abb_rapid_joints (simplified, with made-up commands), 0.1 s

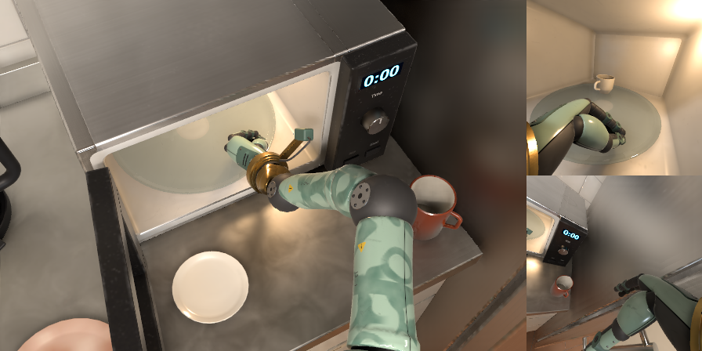R joints 150 5 84 80 114 91 -106, 339 29 339, 0 0 -100, 100 0 0, 81, tips 13 -10 103, 18 89 104, 3 90 105. L joints 99 7 -37 78 11 27 100, 518 455 28, 79 1 -61, 1 -100 -1, 0, tips 12 -35 104, 18 -42 105, 4 -40 104. Torso joints 763. Camera -44 255 823, 52 17 -84, 31 -95 0
T_ROB_R: MoveAbsJ [150.4,4.6,84.1,79.7,113.7,90.6,-106.0], v10, fine, tool0;
T_ROB_R: g_MoveTo 80.6;
T_ROB_R: Set_thumb [12.6,-10.3,103.3];
T_ROB_R: Set_index [17.8,89.0,104.3];
T_ROB_R: Set_middle [3.4,89.6,105.3];
T_ROB_L: MoveAbsJ [98.9,7.1,-36.7,78.1,11.5,26.8,99.7], v10, fine, tool0;
T_ROB_L: g_MoveTo 0.0;
T_ROB_L: Set_thumb [12.3,-34.6,104.2];
T_ROB_L: Set_index [18.2,-41.9,105.3];
T_ROB_L: Set_middle [3.9,-40.3,103.8];
Set_torso [762.9];

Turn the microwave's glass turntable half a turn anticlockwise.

T_ROB_R: MoveAbsJ [150.3,4.3,84.1,79.1,113.6,90.6,-106.4], v30, fine, tool0;
T_ROB_L: MoveAbsJ [95.6,8.4,-36.6,68.4,12.3,20.7,98.4], v400, fine, tool0;
T_ROB_L: Set_thumb [13.0,-38.0,102.9];
T_ROB_L: Set_index [18.2,-39.9,104.2];
T_ROB_L: Set_middle [3.6,-39.8,103.9];
